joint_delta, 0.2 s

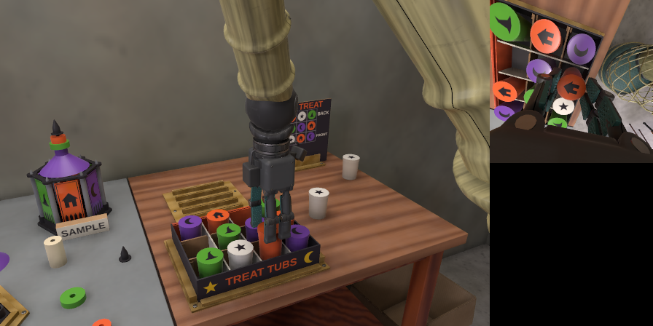R joints 146 -11 -48 137 55 -40 52, 424 -471 909, 0 0 -100, -65 76 0, 46. Torso joints 536. Base. Camera 288 124 1302, 27 -87 -40, -96 -29 -1

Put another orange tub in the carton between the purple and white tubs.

R493520516504520528484495 B500500500
